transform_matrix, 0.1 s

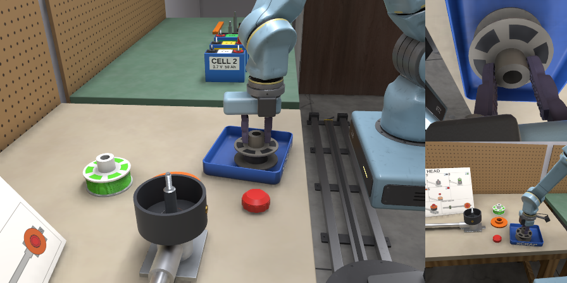R 399 196 60, 0 1 -100, 99 11 0, 30. Camera 382 917 426, 14 -87 -46, -99 -14 -3
matrix: -0.111 0.994 0.003 0.399 0.994 0.110 0.008 0.196 0.007 0.004 -1.000 0.060; gripper: 0.030

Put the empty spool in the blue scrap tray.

matrix: -0.110 0.994 0.005 0.399 0.994 0.110 0.008 0.196 0.008 0.006 -1.000 0.055; gripper: 0.000
